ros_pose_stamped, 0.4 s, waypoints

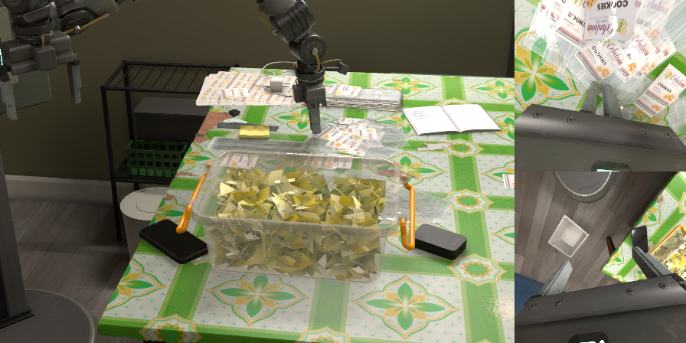R 455 35 309, 0 0 -100, 0 100 0, 110. L 359 745 30, 5 9 -99, 88 -47 1, 13. Camera 1814 -474 890, -72 52 -46, 59 81 -2
right_pose: {position: {x: 0.4554, y: 0.0352, z: 0.3085}, orientation: {x: 0.000, y: 1.000, z: 0.000, w: 0.000}}
right_gripper: {position: 0.1100}
left_pose: {position: {x: 0.3586, y: 0.7449, z: 0.0304}, orientation: {x: -0.856, y: -0.514, z: -0.046, w: 0.023}}
left_gripper: {position: 0.0125}

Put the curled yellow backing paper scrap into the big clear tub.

right_pose: {position: {x: 0.4557, y: 0.0353, z: 0.3084}, orientation: {x: 0.000, y: 1.000, z: 0.000, w: 0.000}}
left_pose: {position: {x: 0.3581, y: 0.7440, z: 0.0293}, orientation: {x: -0.857, y: -0.513, z: -0.044, w: 0.025}}
left_gripper: {position: 0.0458}
